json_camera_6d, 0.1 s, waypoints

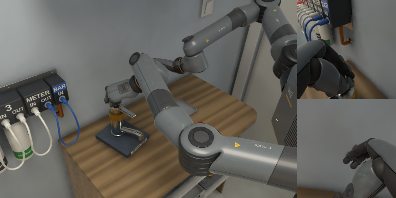R 0 -82 1103, -62 68 39, -48 -72 51, 67, tips 17 5 123, 27 88 125, 6 88 125, -16 88 121. L -130 -2 993, -26 39 89, 91 -20 35, 0, tips 17 -39 123, 24 -51 125, 6 -46 121, -13 -41 61. Base. Camera 796, 2 -79 -61
{"right": {"position": [0.000, -0.082, 1.103], "rotation": [-0.623, -0.131, -0.772, -0.476, -0.719, 0.506], "gripper": 0.067, "thumb": [0.017, 0.005, 0.123], "index": [0.027, 0.088, 0.125], "middle": [0.006, 0.088, 0.125], "ring": [-0.016, 0.088, 0.121]}, "left": {"position": [-0.130, -0.002, 0.993], "rotation": [-0.311, -0.901, 0.303, 0.915, -0.197, 0.353], "gripper": 0.000, "thumb": [0.017, -0.039, 0.123], "index": [0.024, -0.051, 0.125], "middle": [0.006, -0.046, 0.121], "ring": [-0.013, -0.041, 0.061]}, "base": [0.000, 0.000, 0.000]}

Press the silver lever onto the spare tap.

{"right": {"position": [-0.001, -0.082, 1.103], "rotation": [-0.627, -0.124, -0.769, -0.481, -0.715, 0.507], "gripper": 0.067, "thumb": [0.017, 0.004, 0.123], "index": [0.028, 0.087, 0.125], "middle": [0.006, 0.088, 0.125], "ring": [-0.016, 0.088, 0.121]}, "left": {"position": [-0.130, -0.001, 0.992], "rotation": [-0.311, -0.901, 0.303, 0.914, -0.196, 0.354], "gripper": 0.000, "thumb": [0.017, -0.043, 0.122], "index": [0.024, -0.050, 0.124], "middle": [0.006, -0.050, 0.124], "ring": [-0.014, -0.041, 0.060]}, "base": [0.000, 0.000, 0.000]}
